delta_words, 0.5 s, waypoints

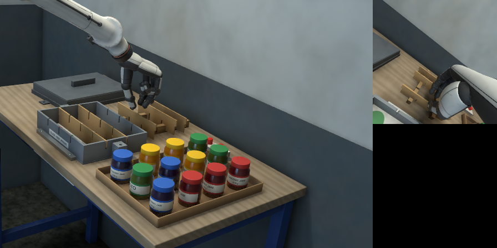R -88 593 1604, 5 100 5, 75 -7 66, 17, tips 21 47 176, 33 86 178, 9 86 178, -14 57 93, -30 56 84. Base. Camera 690, 4 38 93, 99 -12 0

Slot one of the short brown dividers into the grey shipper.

R left 2 down 40 near 1 tipaway 1 tipright 1t500500500i500500500m500500500r500500500l500500500 B500500500
